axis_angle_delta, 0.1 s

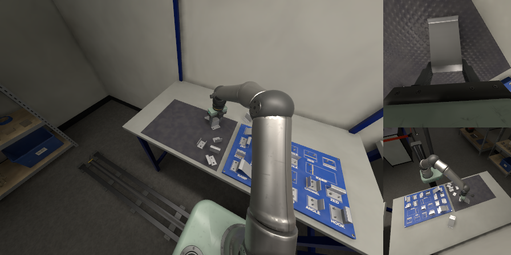R 573 320 37, 0 0 -100, 79 -61 0, 57. Base. Camera 0 186 660, 56 30 -77, 47 -88 0

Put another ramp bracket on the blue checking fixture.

position: 0.0 -0.1 1.2; rotation: 0.00 0.00 1.00 0.5; gripper: 4.6
base: 0.0 0.0 0.0
